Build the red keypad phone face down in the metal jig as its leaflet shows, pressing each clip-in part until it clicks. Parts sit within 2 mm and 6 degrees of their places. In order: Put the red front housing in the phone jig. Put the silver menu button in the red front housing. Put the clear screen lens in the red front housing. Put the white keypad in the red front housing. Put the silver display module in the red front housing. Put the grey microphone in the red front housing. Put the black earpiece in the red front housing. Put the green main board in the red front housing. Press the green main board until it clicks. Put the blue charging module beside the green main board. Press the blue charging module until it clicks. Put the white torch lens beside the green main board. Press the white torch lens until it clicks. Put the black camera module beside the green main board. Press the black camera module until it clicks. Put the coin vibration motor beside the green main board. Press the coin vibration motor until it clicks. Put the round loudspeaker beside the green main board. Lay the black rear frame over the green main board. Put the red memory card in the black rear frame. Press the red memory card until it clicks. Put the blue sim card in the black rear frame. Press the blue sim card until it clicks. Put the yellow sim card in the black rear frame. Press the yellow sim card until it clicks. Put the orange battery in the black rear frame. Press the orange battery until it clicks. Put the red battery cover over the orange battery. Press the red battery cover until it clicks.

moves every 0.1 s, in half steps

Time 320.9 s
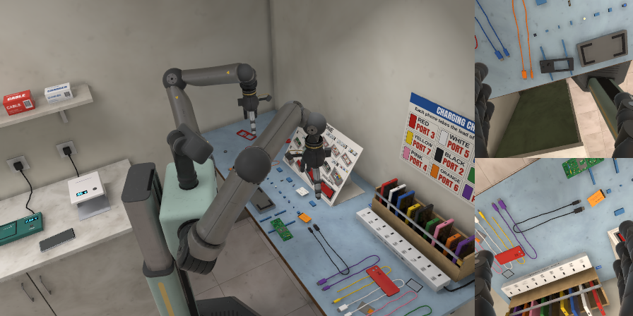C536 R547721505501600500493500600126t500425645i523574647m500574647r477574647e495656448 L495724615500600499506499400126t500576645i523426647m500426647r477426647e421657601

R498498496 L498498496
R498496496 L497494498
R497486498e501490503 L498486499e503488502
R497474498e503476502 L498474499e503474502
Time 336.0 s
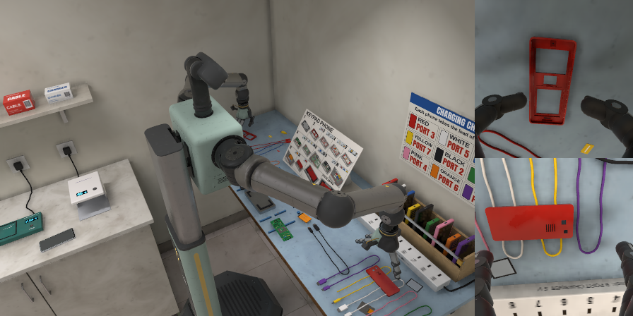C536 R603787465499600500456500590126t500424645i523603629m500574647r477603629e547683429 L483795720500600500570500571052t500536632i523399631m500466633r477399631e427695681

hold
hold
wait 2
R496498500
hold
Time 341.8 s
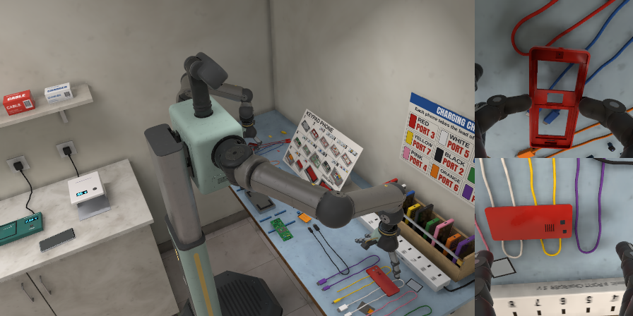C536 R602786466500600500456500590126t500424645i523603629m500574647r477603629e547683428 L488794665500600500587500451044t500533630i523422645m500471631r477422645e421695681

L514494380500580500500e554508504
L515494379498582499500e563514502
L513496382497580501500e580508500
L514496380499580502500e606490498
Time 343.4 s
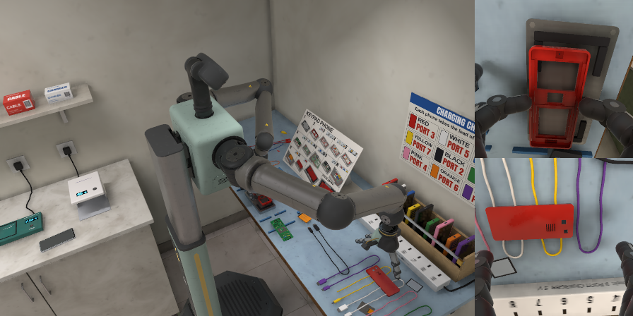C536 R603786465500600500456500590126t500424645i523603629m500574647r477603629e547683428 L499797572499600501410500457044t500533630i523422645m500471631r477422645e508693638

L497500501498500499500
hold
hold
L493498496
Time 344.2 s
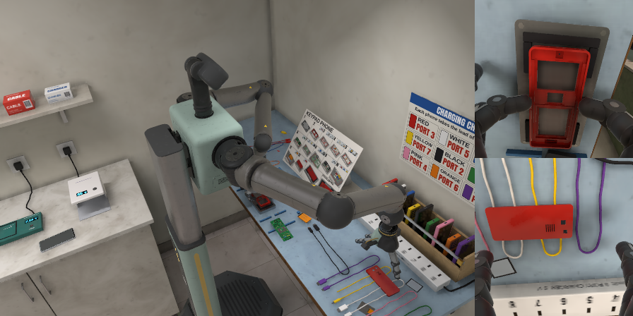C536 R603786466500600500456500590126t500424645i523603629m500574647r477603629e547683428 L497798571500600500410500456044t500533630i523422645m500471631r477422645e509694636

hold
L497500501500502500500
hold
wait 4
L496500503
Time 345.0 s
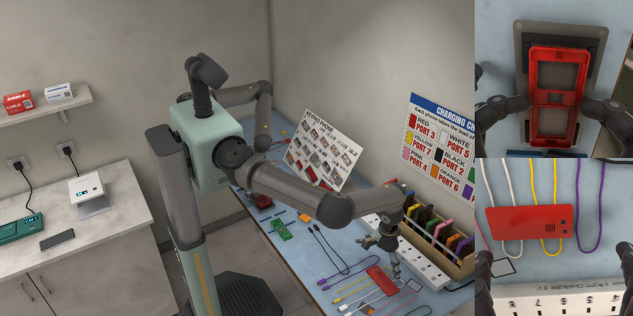C536 R603786466500600500456500590126t500424645i523603629m500574647r477603629e547683428 L497798571500600500410500457044t500533630i523422645m500471631r477422645e509695636

hold
hold
hold
L497502501
L498506499
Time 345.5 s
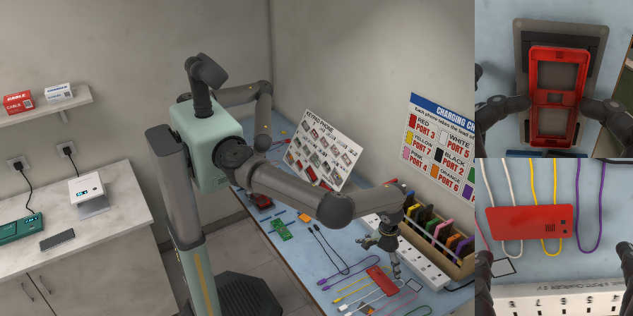C536 R603786466500600500456500590126t500424645i523603629m500574647r477603629e547683428 L497798571500600500410500457044t500533630i523422645m500471631r477422645e509695636

L498508499
L497506501
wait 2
L497504501
hold
L498504499
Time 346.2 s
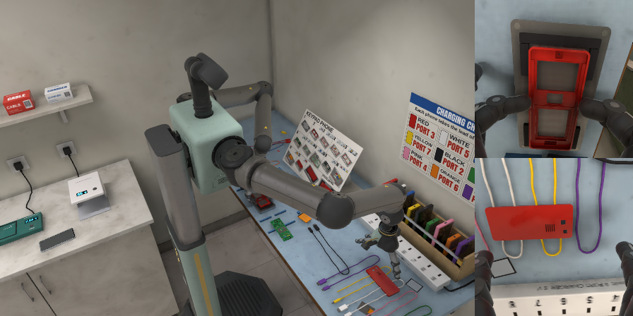C536 R603787466500600500456500590126t500424645i523603629m500574647r477603629e547683428 L497799571500600500410500457045t500533629i523422645m500471630r477422645e509696636

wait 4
Lt500497499m500506499
Lt500499500m500502500
Lt500500501m500499500
Lt500501501
Lt500501502m500498500
Lt500502502
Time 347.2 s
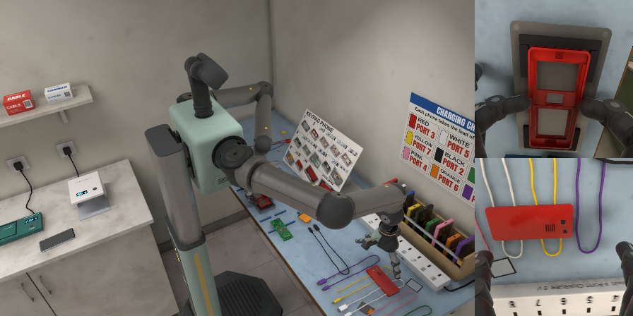C536 R603786466500600500456500590126t500424645i523603629m500574647r477603629e547683428 L497800571500600500410500457047t500534630i523422645m500470630r477422645e509696636

Lt500502503m500497501
Lm500498501
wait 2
L498498499
L498490499
L497484501t500500499
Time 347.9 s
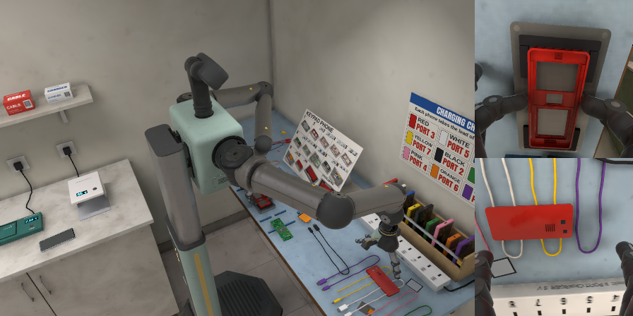C536 R603786466500600500456500590126t500424645i523603629m500574647r477603629e547683428 L497799571500600500410500457050t500536633i523422645m500468631r477422645e509696636

L497478501i500490495m500498502r500490495
L497478501501498498500i500486492r500484491
L497486501i500486492m500498502r500484490
Li500487491r500485490
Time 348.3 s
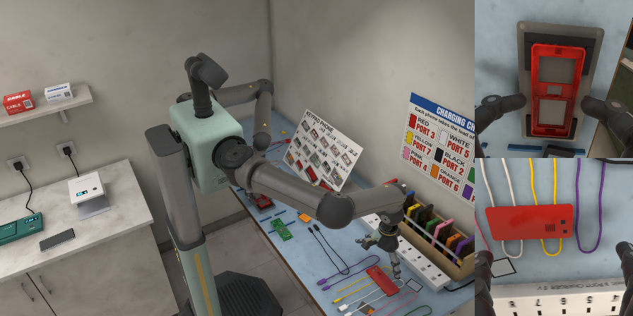C536 R603786466500600500456500590126t500424645i523603629m500574647r477603629e547683428 L497795571500600500410500456052t500535632i523410638m500466633r477409638e509693636

Li500490493r500490493
Li500492494r500493494
Li500494496r500497497
L497498501i500496497
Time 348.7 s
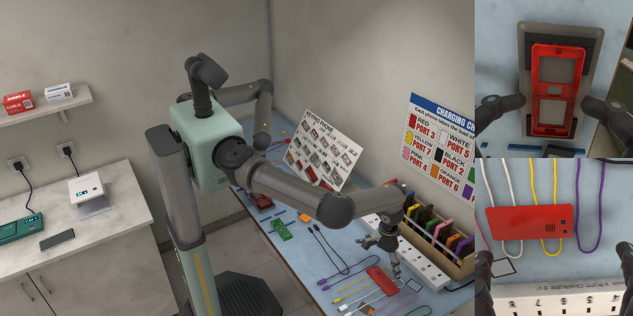C536 R603786466500600500456500590126t500424645i523603629m500574647r477603629e547683428 L497795571500600500410500456053t500536632i523400631m500465633r477400632e509693636

L497498505500496500500t500498497m500502497r500497497
L497496528500472500500t500495497m500506497
L493496551502446501500
L492496566502432501500
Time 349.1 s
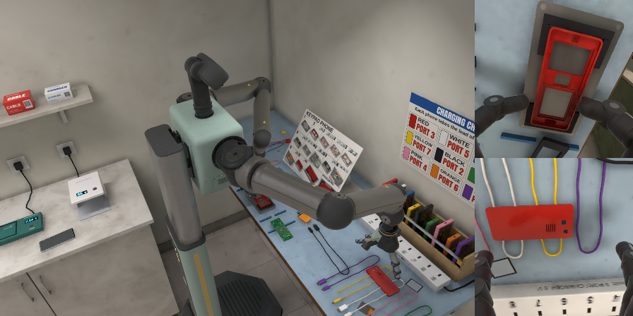C536 R603787465500600500456500590126t500424645i523603629m500574647r477603629e547683428 L497795576500600501421500438045t500532629i523397629m500470631r477401633e506692642

L493494573503424504500m500502500
L494494574503420504500
L495494572503420504500t500499500m500501500r500497498
L496494571503422504500
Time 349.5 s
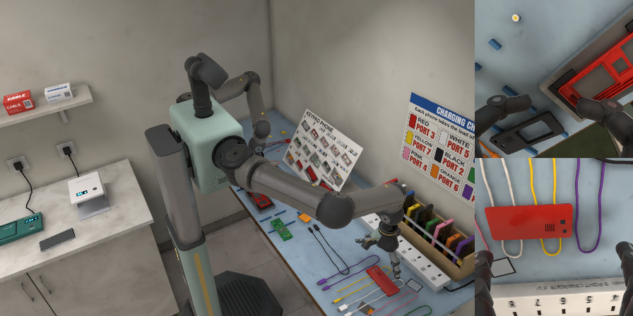C536 R603786466500600500456500590126t500424645i523603629m500574647r477603629e547683428 L496794593496600501470500405042t500531629i523397629m500471630r477401632e493691657

L499494570501422503500r500496496e431484561
L501494571501422503500
L503494570500422504500r500498498
L504496568498422504500
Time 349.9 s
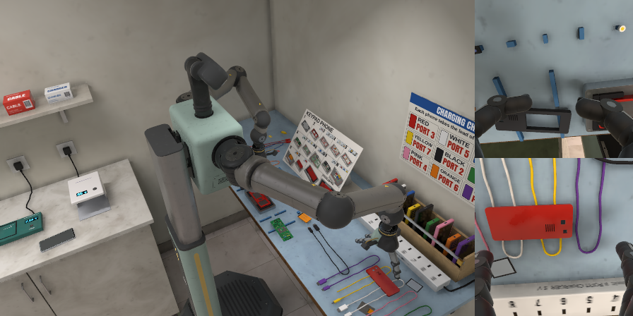C536 R603786466500600500456500590126t500424645i523603629m500574647r477603629e547683428 L497793608492600498529501404041t500530629i523397629m500472630r477398629e477688670

L506496569498422504500
L508494566498424504500
L512494566498422504500
L513496564496422503500e441494521
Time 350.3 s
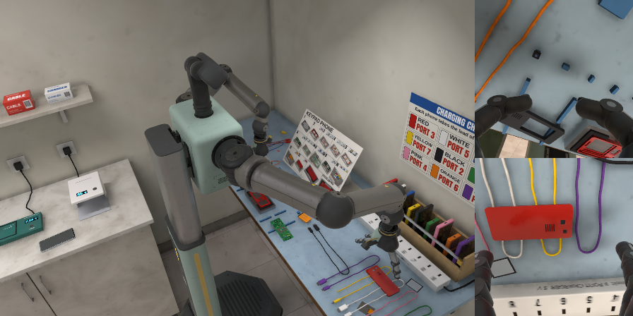C536 R603786466500600500456500590126t500424645i523603629m500574647r477603629e547683428 L500792623492599492579501439041t500530629i523397629m500472630r477397629e460688677

L517496561497422501500
L520494561497422501500
L522494560496422500500
L524496556496422500500
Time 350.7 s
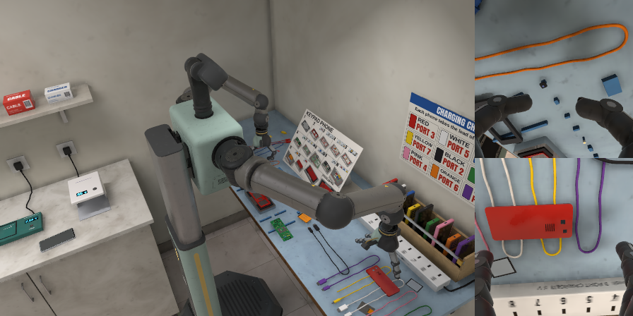C536 R603786466500600500456500590126t500424645i523603629m500574647r477603629e547683428 L505791636498599485600501494041t500530629i523397629m500472630r477397629e448688680

L528496558496424498500
L537496563498440499500e490498502
L547494568498458499500e512496499
L564494575498478499500e537492495
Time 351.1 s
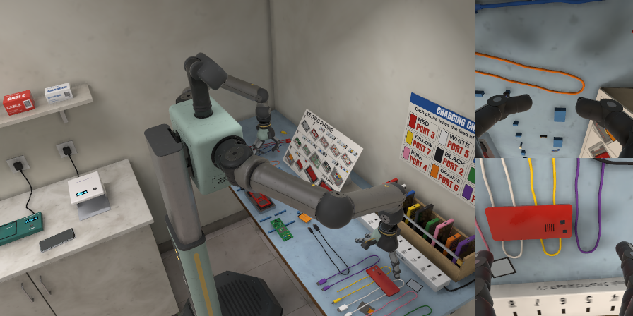C536 R602786466500600500456500590126t500424645i523603629m500574647r477603629e547683428 L514790650505598483592502540041t500530629i523397629m500472630r477397629e445688681

L580494584501492498500
L590492582
L594494580
L595496576
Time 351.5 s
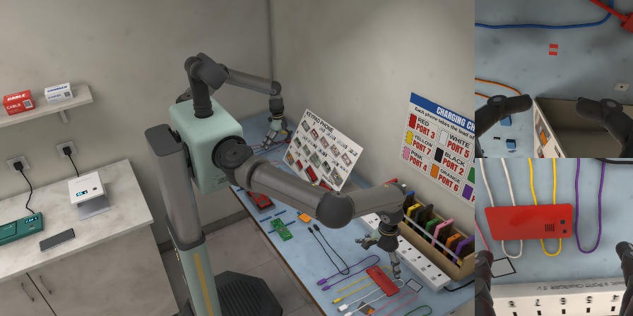C536 R603786466500600500456500590126t500424645i523603629m500574647r477603629e547683428 L531789666506598483590502543041t500530629i523397629m500472630r477397629e461687677

L588498568
L575500554503500499500
L557504542
L527504521
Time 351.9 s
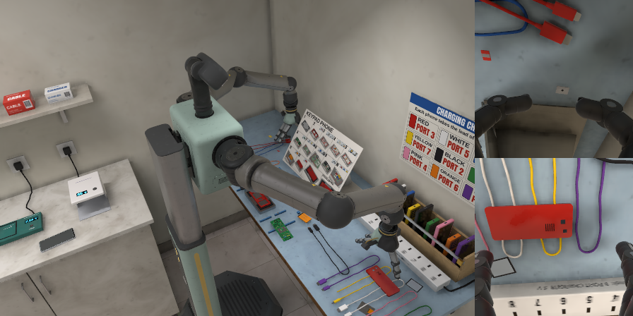C536 R603787466500600500456500590126t500424645i523603629m500574647r477603629e547683428 L551790680506598483590502543041t500530629i523397629m500472630r477397629e481690667

L505500507
hold
hold
hold
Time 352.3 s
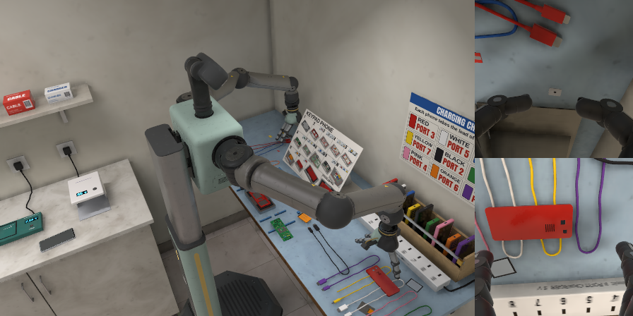C536 R603786466500600500456500590126t500424645i523603629m500574647r477603629e546683428 L552790681506598484590501543041t500530629i523397629m500472630r477397629e482690666

hold
L498500499
hold
L499502493502502501500t500496500m500503500
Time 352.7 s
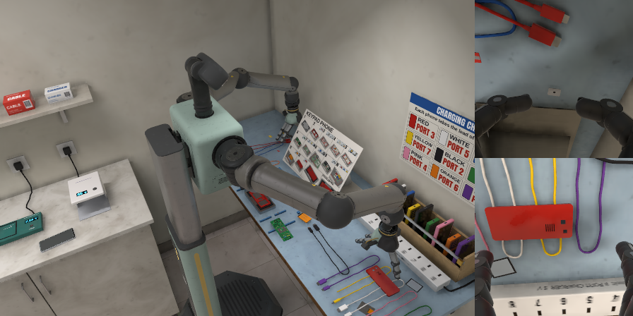C536 R603787466500600500456500590126t500424645i523603629m500574647r477603629e547683428 L552790681506598484590501543041t500530629i523397629m500472630r477397629e482690666

L508506481504504502500t500495500m500505500
L514514469505506503500t500495500
L518522462508506502500t500496500m500505500
L517528464508506502500m500505500
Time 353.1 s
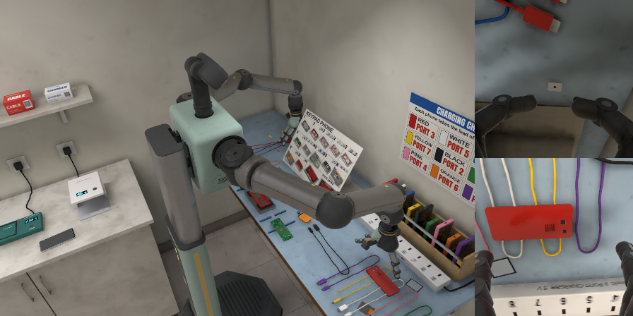C536 R603786466500600500456500590126t500424645i523603629m500574647r477603629e547683428 L555794675504599488592501540032t500526629i523397629m500477630r477397629e486692663

L511528479505504503500t500498500
L504522488502502501500t500497500
L498510495t500497500
Lt500499499m500503499r500501501
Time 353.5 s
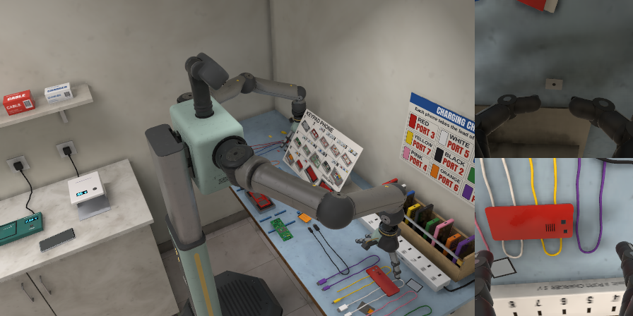C536 R603787466500600500456500590126t500424645i523603629m500574647r477603629e547683428 L557798671502599490593502538025t500523629i523397629m500480630r477397629e489694660

Lt500497498i500503502m500508497r500505504
Lt500498500i500501500m500500501r500500501
Lt500498499i500501500m500503499r500501501
Lt500500501i500498498m500496502r500498498
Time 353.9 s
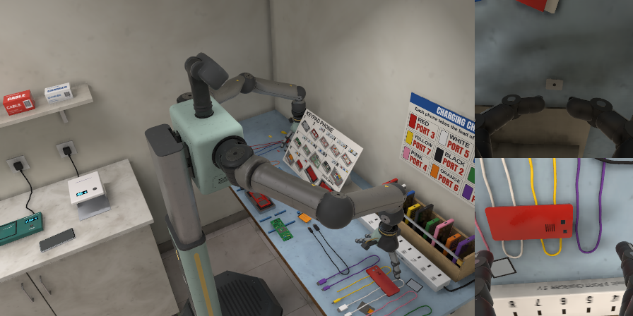C536 R603786466500600500456500590126t500424645i523603629m500574647r477603629e547683428 L557798671503599490593502538020t500521628i523400631m500484630r477399631e489694661

L497504501
L497512501500502500500i500499500
L496520500i500499500r500499499
L496520500
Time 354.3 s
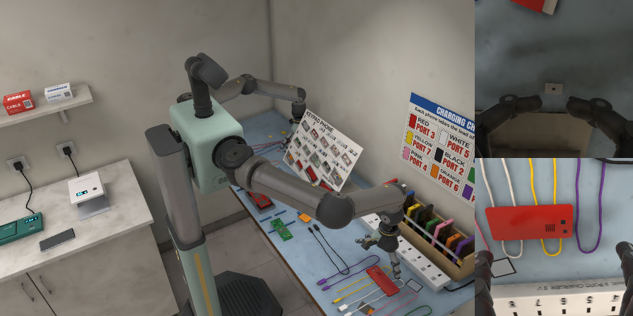C536 R603786466500600500456500590126t500424645i523603629m500574647r477603629e547683428 L557800672502599490593502537022t500521629i523397629m500481631r477398629e490696660

L496516500
hold
L497502501
L497504501
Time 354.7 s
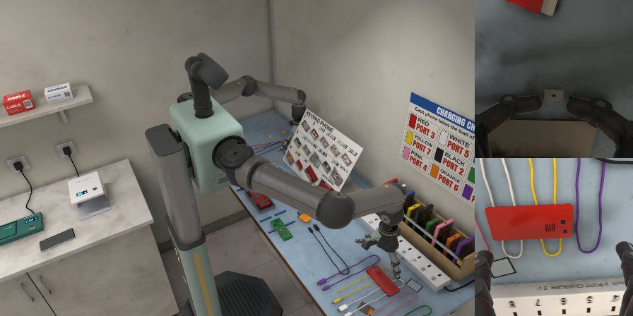C536 R603786466500600500456500590126t500424645i523603629m500574647r477603629e547683428 L557803672502599490593502537023t500521629i523397629m500481631r477398629e491698659

L496508500
L496510500
hold
L497502501
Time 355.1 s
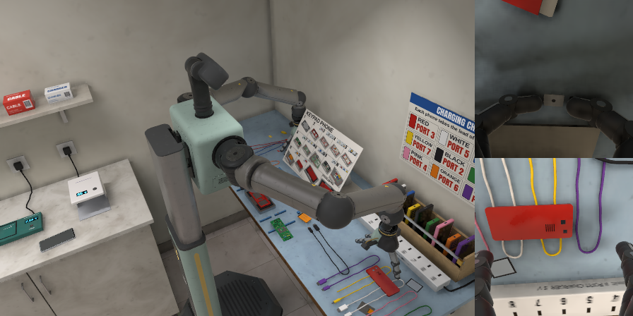C536 R603787466500600500456500590126t500424645i523603629m500574647r477603629e547683428 L557805672502599490593502537023t500521629i523397629m500481631r477398629e491699658

hold
hold
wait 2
L494500499
hold
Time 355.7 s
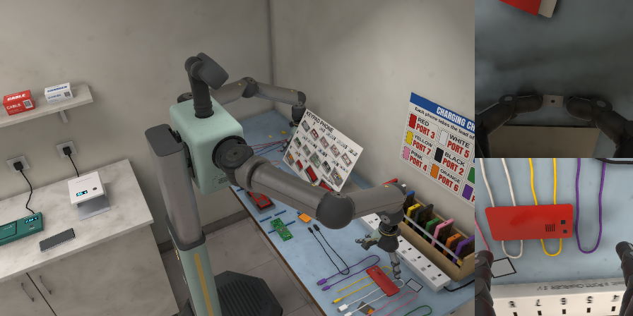C536 R603787466500600500456500590126t500424645i523603629m500574647r477603629e547683428 L557806672502599490593502537023t500521629i523397629m500481631r477398629e491699658

hold
Lt500499500
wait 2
L496502500
hold
L496504498
hold
Lt500501500
L496502500t500501501
Lt500499501m500501501
Lt500496501m500504501
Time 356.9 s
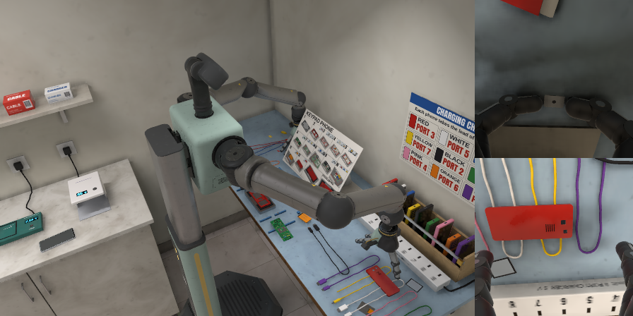C536 R603787466500600500456500590126t500424645i523603629m500574647r477603629e547683428 L557806672502599490593502537022t500520628i523397629m500481630r477398629e491699658

hold
Lt500496500m500505500
Lt500497500m500505500
Lt500497500m500505500
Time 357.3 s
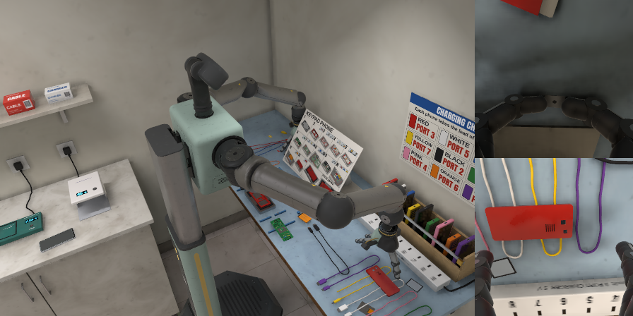C536 R603786466500600500456500590126t500424645i523603629m500574647r477603629e547683428 L557806672503599490593502537013t500516629i523397629m500486630r477398629e491699658

Lt500501500m500501500
Li500502501m500501499r500502502
Li500503502
Li500503502r500503503
Li500502502r500504503
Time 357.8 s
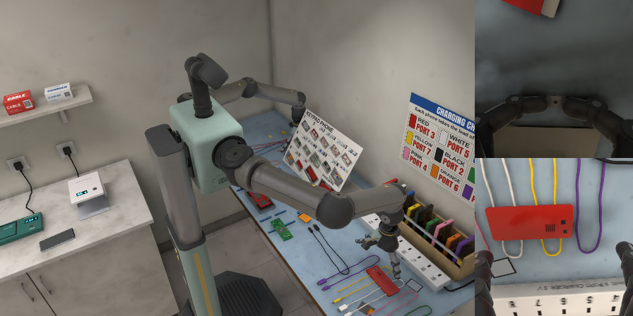C536 R603786466500600500456500590126t500424645i523603629m500574647r477603629e547683428 L557806671502599490593502537013t500517628i523400631m500487630r477399630e491699658

Lt500499500m500501500r500505504
L498502499501500498500
L498500499
hold
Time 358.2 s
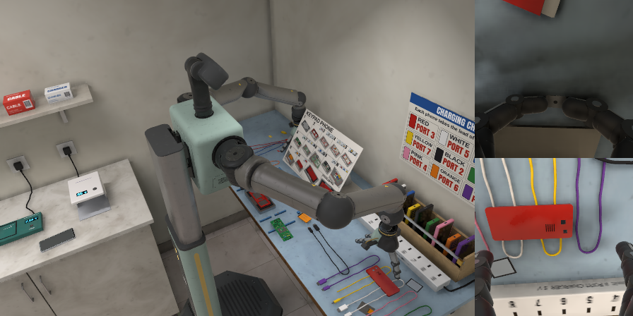C536 R603786466500600500456500590126t500424645i523603629m500574647r477603629e547683428 L557806671502599490593502537013t500517628i523399631m500487630r477404634e491699658

hold
L497498501m500502500r500501501
L497492501
L498486499t500499500i500502502
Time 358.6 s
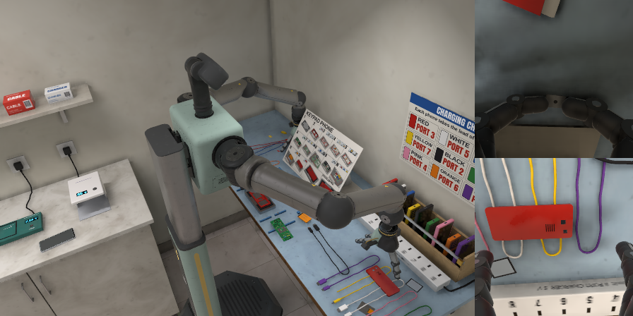C536 R603787466500600500456500590126t500424645i523603629m500574647r477603629e547683428 L557805671502599490593502537012t500517628i523400632m500487630r477404635e491699658

L497478501
L497474501t500498500
L496482500m500502499
hold
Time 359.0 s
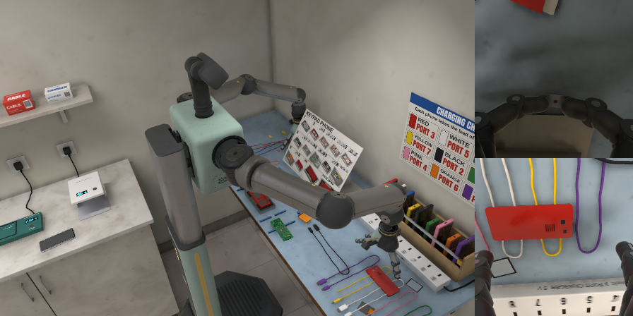C536 R603786466500600500456500590126t500424645i523603629m500574647r477603629e547683428 L557801671503599490593501537011t500516629i523401633m500488631r477405635e489696660

hold
hold
L475488500
L449478502
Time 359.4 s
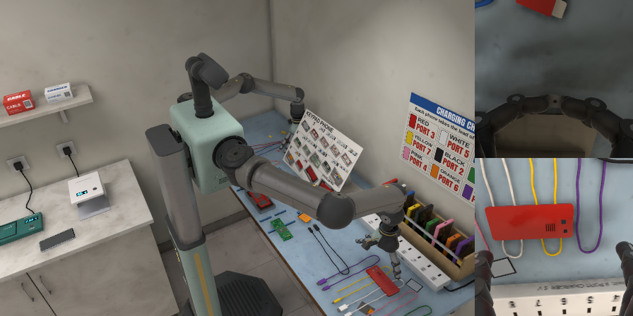C536 R603787466500600500456500590126t500424645i523603629m500574647r477603629e547683428 L554799672502599490593501537011t500516629i523402633m500488631r477405635e487695662

L428472502e434470551
L415472493e423468550
L407478475502496501500
L399486460504494502500
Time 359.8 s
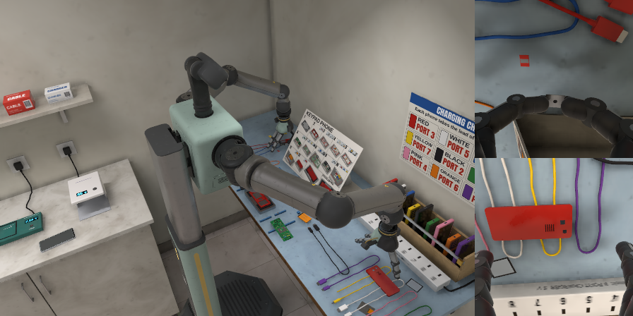C536 R602786466500600500456500590126t500424645i523603629m500574647r477603629e547683428 L535794668503600492592500539011t500516629i523402633m500488631r477405635e469689674

L399492451504494502500
L403494444504494502500
L411494430504494502500
L420496416504494502500
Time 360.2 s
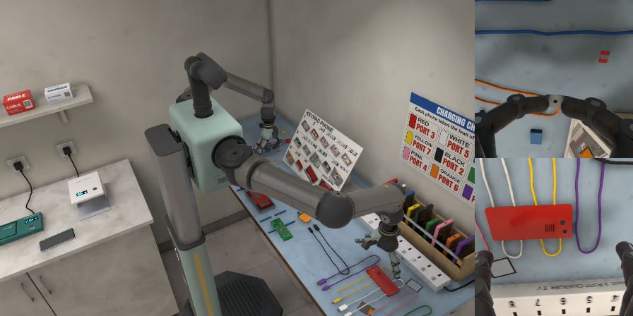C536 R602786466500600500456500590126t500424645i523603629m500574647r477603629e547683428 L515793655502600496590499543011t500516629i523402633m500488631r477405635e451688680

L435498402504496502500e495498502
L452498390
L467500383
L476502380501502503500
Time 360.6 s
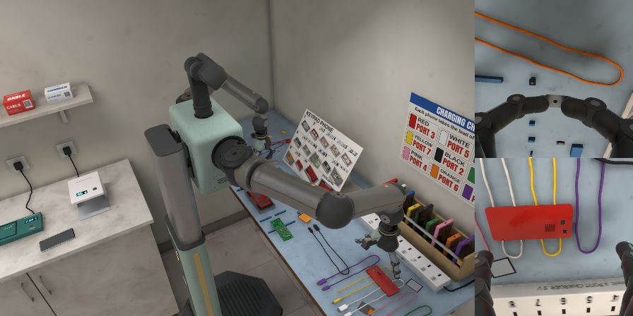C536 R603786466500600500456500590126t500424645i523603629m500574647r477603629e547683428 L505793631502600498590499544011t500516629i523402633m500488630r477405635e454689679

L480502380
L483500380
L481502379e607518444
L482502377502500501500e624506430
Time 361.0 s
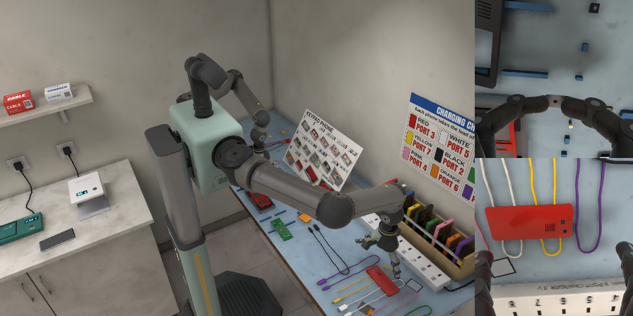C536 R603786466500600500456500590126t500424645i523603629m500574647r477603629e547683428 L501793604501600499590500544011t500516629i523402633m500488631r477405635e475693671

L482502381e625498410
L483502380e620494394
L483506396500498500500e601490395
L486510416
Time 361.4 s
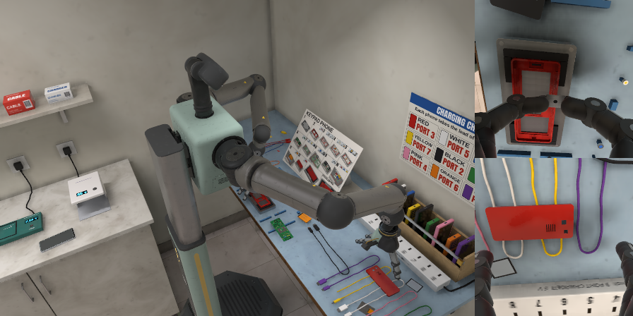C536 R603787465500600500456500590126t500424645i523603629m500574647r477603629e547683428 L497795580500600500590500544011t500516629i523402633m500488631r477405635e501692649

L488514433500500500500
L490516451
L494510474
hold
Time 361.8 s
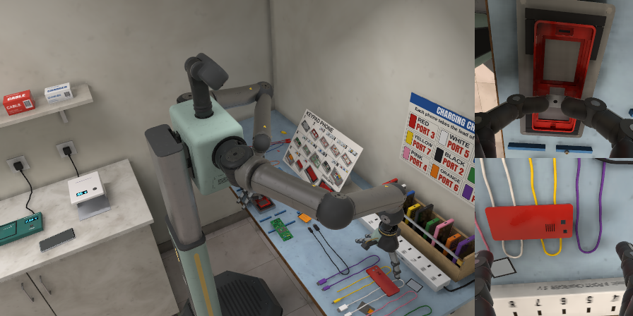C536 R603786466500600500456500590126t500424645i523603629m500574647r477603629e547683428 L496797571500600500590500544011t500516629i523402633m500488631r477405635e508696636

L497500501
hold
hold
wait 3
L499498502
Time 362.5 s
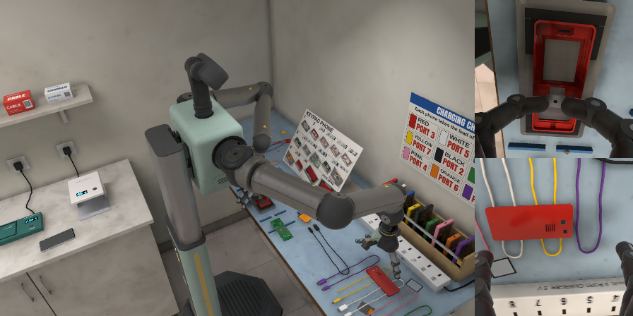C536 R603787466500600500456500590126t500424645i523603629m500574647r477603629e547683428 L496797571500600500590500544011t500516629i523402633m500488631r477405635e508697637

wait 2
L497500501
hold
L497500501
L499504502500502500500
L498510504500504500500
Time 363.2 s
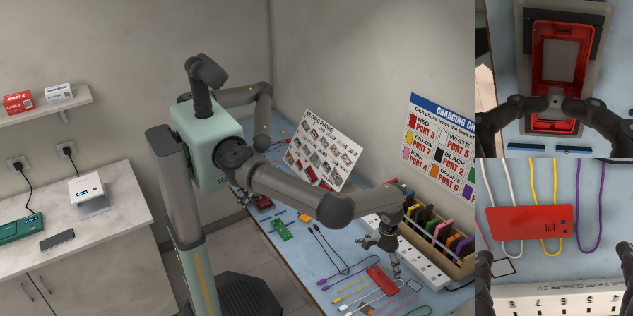C536 R603786466500600500456500590126t500424645i523603629m500574647r477603629e547683428 L497798571500600500590500544011t500516629i523402633m500488631r477405635e508697637

L498508504
hold
hold
hold
L498502499
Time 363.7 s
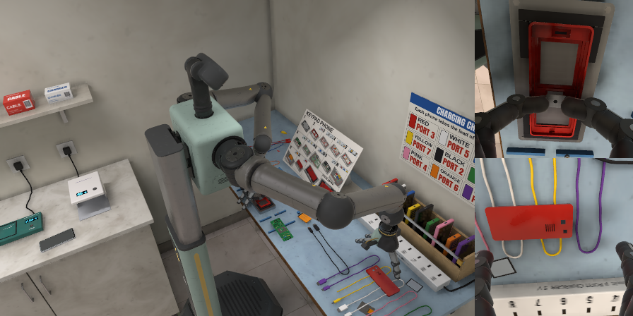C536 R603786466500600500456500590126t500424645i523603629m500574647r477603629e547683428 L497799571500600500590500543011t500516629i523402633m500488631r477405635e508698637

L498504499
hold
L497500501
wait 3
L496500503
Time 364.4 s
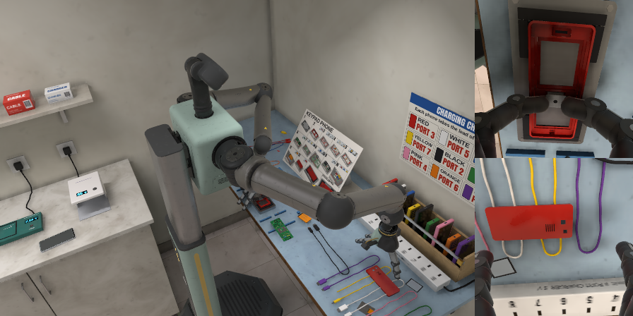C536 R603786466500600500456500590126t500424645i523603629m500574647r477603629e547683428 L497800571500600500590500543011t500516629i523402633m500488631r477405635e508698637

hold
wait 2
Lt500499500m500501500
Lt500500499m500501500
Lt500501500m500499500
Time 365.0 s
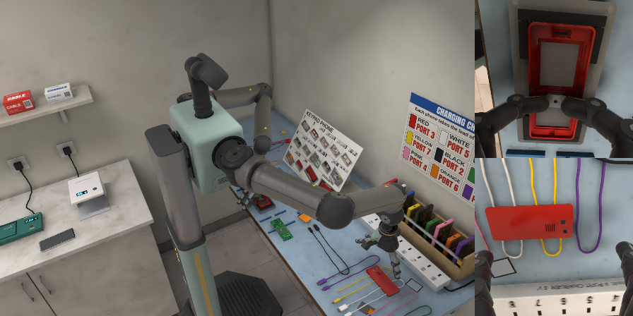C536 R603787466500600500456500590126t500424645i523603629m500574647r477603629e547683428 L497800571500600500590500543011t500516629i523402633m500488631r477405635e508698637

hold
Lt500502500m500498500
Lt500502500m500497500
Lt500503500m500497500
